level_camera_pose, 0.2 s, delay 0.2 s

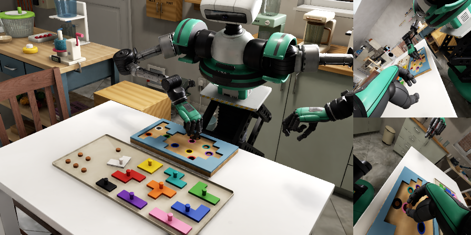R 82 688 1192, 0 100 0, 73 0 -69, 11, tips 15 33 125, 23 59 126, 6 60 126, -9 40 63, -22 39 57. L 413 573 1010, -26 96 10, 89 28 -37, 26, tips 15 -26 124, 23 -67 125, 6 -67 125, -10 -40 67, -21 -39 60. Base. Camera 737, 1 46 89, 100 -3 0
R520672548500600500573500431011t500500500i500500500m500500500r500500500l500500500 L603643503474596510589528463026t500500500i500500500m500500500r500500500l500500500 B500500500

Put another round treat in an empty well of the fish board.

R520675548500600500573500431000t500503499i500499499m500498499l500500499
